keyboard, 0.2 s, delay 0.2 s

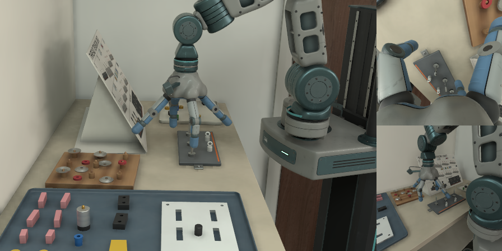R 4 416 1193, 0 100 0, -36 0 93, 132, tips 0 -74 157, 124 0 138, 0 76 158, -124 0 138. Base. Camera 504, 1 32 95, 100 -4 0

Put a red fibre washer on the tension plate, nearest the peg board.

> a38 f6 s20 q11 x33 thumb 0 6 0 middle 0 -7 0
